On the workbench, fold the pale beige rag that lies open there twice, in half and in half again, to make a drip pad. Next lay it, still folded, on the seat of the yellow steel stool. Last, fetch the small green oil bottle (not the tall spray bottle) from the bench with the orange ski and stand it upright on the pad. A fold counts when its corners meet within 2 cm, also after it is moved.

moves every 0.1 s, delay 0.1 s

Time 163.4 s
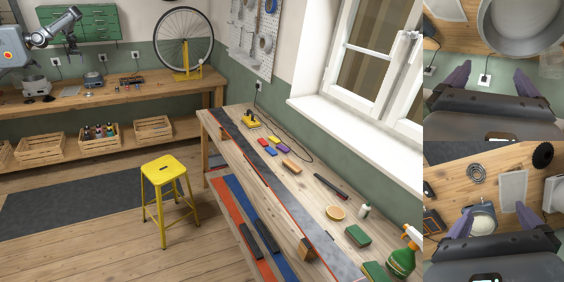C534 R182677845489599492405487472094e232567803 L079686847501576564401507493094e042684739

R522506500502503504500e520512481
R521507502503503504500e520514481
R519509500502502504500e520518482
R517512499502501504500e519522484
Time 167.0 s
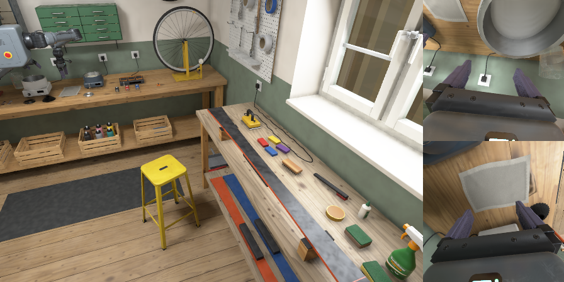C534 R140709855500600500522500402094e204610833 L079687847501576564401507493094e042684739

R500500501
hold
hold
R498507507500499500460
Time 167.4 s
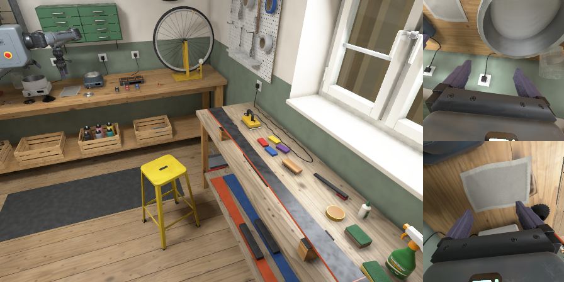C534 R140709856500600500522500403094e203610834 L079686847501576564401507493094e042684739

R497516514500499500460
R495524520500500500460
R494529526500500500460
R494532528500499500460
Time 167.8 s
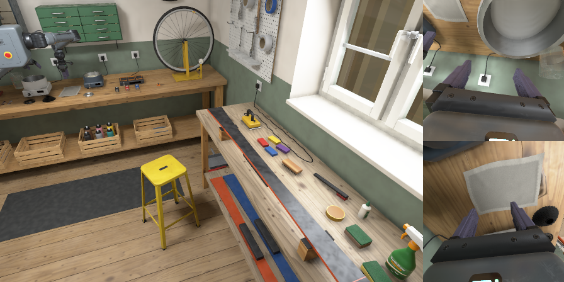C534 R138719864500600500523500403058e196615836 L079686847501576564401507493094e042684739

R494533528500499500466
R494532528
R494531527501499500500
R496528521
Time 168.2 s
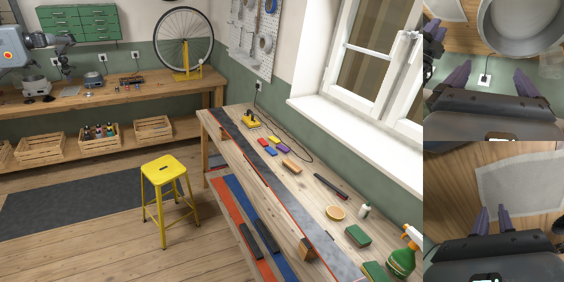C534 R136733877500600499524499403024e182624837 L079686847501576564401507493094e042684739

R497524514
R498521508
R499520503
R500519501
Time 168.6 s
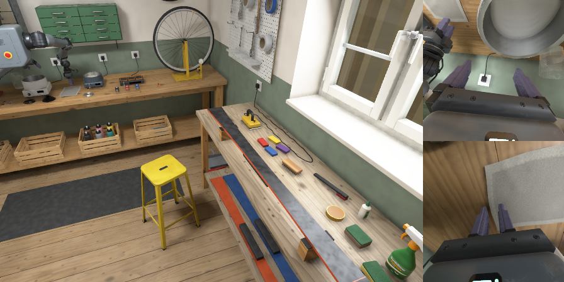C534 R135743881500600500525500403024e174631835 L079686847501576564401507493094e042684739

R501516500
R500509500
hold
hold
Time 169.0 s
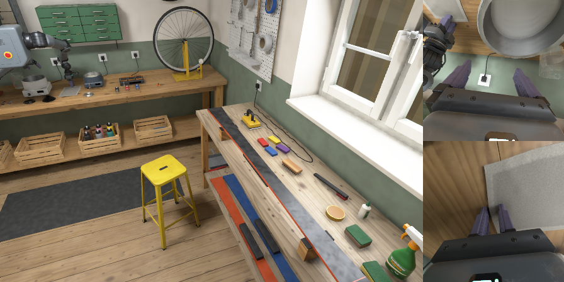C534 R135747881500600500525500403024e172633834 L079686847501576564401507493094e042684739

hold
R500503499500500500476
hold
hold
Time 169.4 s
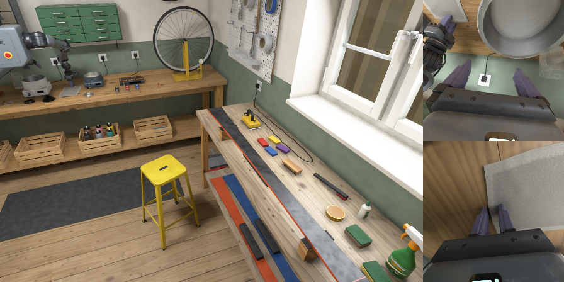C534 R135747881500600499525499403024e171633834 L079686847501576564401507493094e042684739

hold
hold
hold
hold
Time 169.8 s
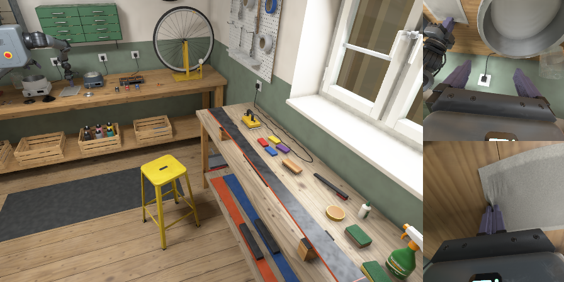C534 R135747881500600499525499403004e171633834 L079686847501576564401507493094e042684739

hold
R500502500501500500500
R501494496503500500500
R503484491504500501500e529482505
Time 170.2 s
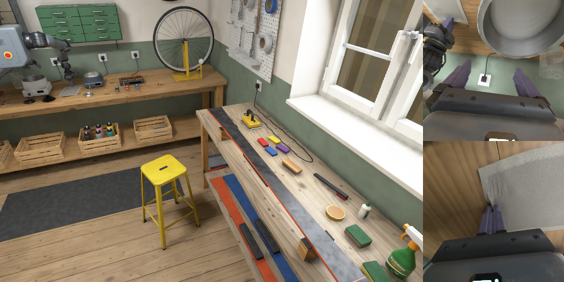C534 R135746880500600501525501403004e174632835 L079686847501576564401507493094e042684739

R505473486505500502500
R506466482506500502500
R507465477507500502500
R508469472508500502500
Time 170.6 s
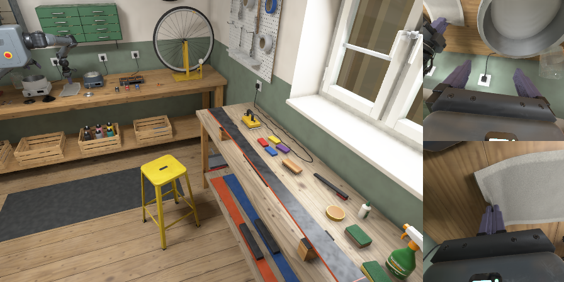C534 R137732872498599511524511404004e193622835 L079686847501576564401507493094e042684739

R509474467508500502500
R510480463508500502500
R510487460508500502500e531494488
R511494459508500502500e527497488
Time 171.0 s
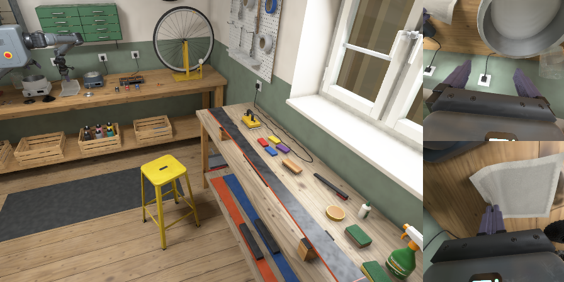C534 R142723856495597523524524406004e209617830 L079686847501576564401507493094e042684739

R511502460508499502500e523504487
R511509462507499502500e519509487
R509515467507500502500e515513488
R507519472507500502500e511515489
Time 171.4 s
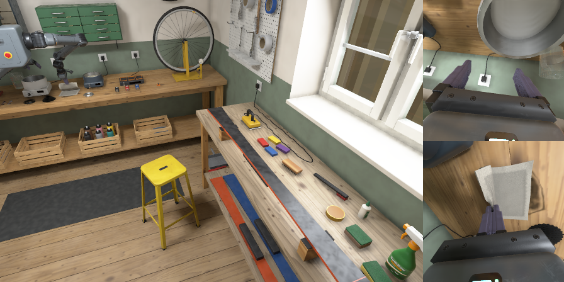C534 R147726840492594534523535409004e218621825 L079686847501576564401507493094e042684739

R506523478506500502500e508514491
R505524483505500502500
R503522488505500502500
R502520492505500502500e502515493
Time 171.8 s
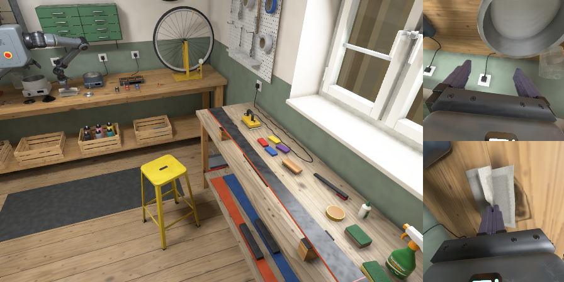C534 R149736832490590541522543412004e220627821 L079686847501576564401507493094e042684739

R501519495505500501500e503517492
R501516497504500501500e503515492
R500509499e501508496
hold
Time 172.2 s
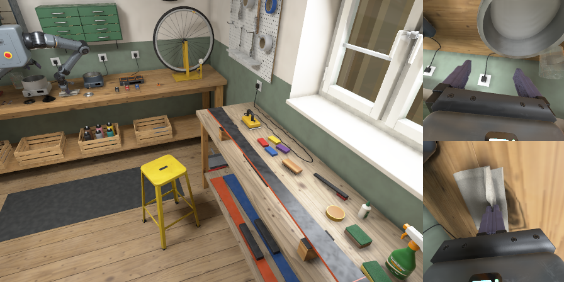C534 R150743830489588546521547415004e220633819 L079686847501576564401507493094e042684739

hold
hold
hold
R500500500501500500520
